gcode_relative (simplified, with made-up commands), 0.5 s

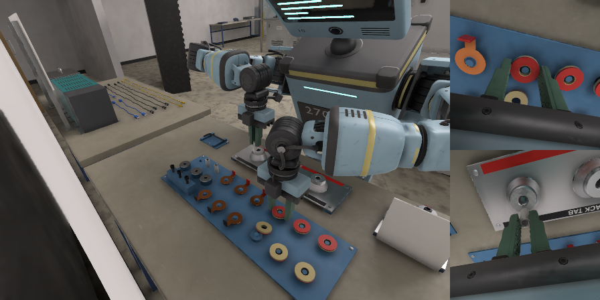R 390 -119 963, 0 -1 -100, 2 100 -1, 13. L 536 83 908, -1 0 -100, 2 100 0, 37. Base. Camera 882 293 1347, -55 -64 -54, -72 69 -7

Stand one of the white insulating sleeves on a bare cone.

T1 G91 G1 X-12.0 Y-0.1 Z-7.0 A0.0 B0.0 C0.0 S8.7
T2 G91 G1 X0.0 Y0.0 Z0.0 A0.0 B0.0 C0.0 S31.7
